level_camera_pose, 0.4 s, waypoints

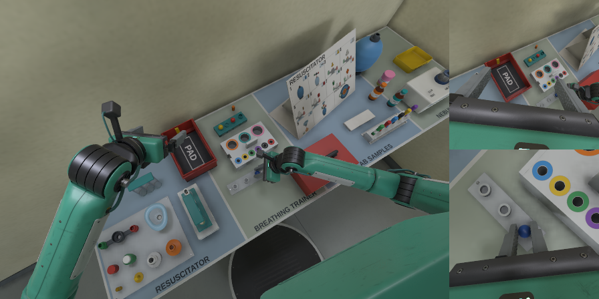R 96 866 280, -49 87 6, 11 0 99, 22. L -187 473 264, 17 68 71, 98 -7 -18, 110. Base. Camera 895, -4 91 41, 100 5 0
R524716320451587506511500599022 L453618316517568571598493482110 B500500500

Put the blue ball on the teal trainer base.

R523705323451587505510500600019
